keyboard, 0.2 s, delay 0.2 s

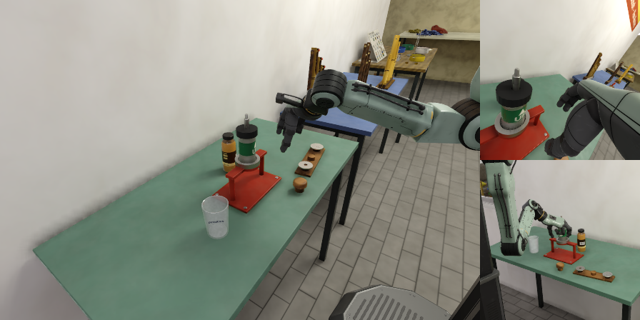R 126 379 752, -28 95 13, 9 -11 99, 75, tips 19 9 149, 30 103 150, 8 103 150, -14 48 80. Camera 1401, -2 52 86, 100 3 0

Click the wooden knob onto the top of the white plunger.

> d21 f38 s2 k1 q5 l5
